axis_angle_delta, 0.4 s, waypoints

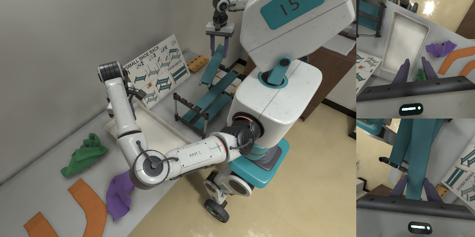R 412 -225 297, -11 -4 -99, 95 29 -12, 56. L 422 396 319, 0 0 -100, -50 87 0, 42. Base. Camera -21 598 960, 39 -43 -81, -76 -65 -2

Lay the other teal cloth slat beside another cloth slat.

right position: -2.4 7.2 -2.1; rotation: 0.03 0.01 -1.00 15.2; gripper: 4.6
base: 0.0 0.0 0.0
